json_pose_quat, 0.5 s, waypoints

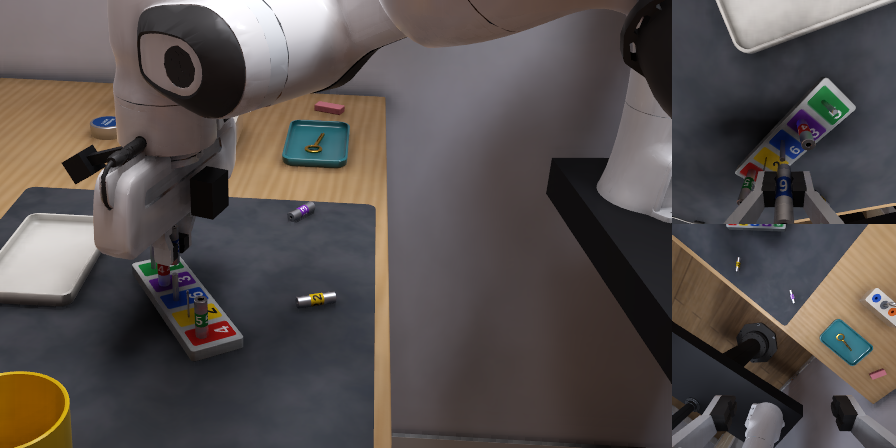R 490 -250 306, 5 20 -98, 52 -84 -15, 80. L 712 30 74, 0 0 -100, -41 -91 0, 12. Camera 626 771 485, -8 -88 -46, -100 8 4
{"right": {"position": [0.490, -0.250, 0.306], "rotation": [0.092, -0.958, -0.266, -0.053], "gripper": 0.080}, "left": {"position": [0.712, 0.030, 0.074], "rotation": [0.001, -0.977, 0.211, -0.002], "gripper": 0.012}}

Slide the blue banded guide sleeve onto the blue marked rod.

{"right": {"position": [0.490, -0.249, 0.306]}, "left": {"position": [0.710, 0.032, 0.067], "rotation": [0.001, -0.977, 0.212, -0.001], "gripper": 0.000}}
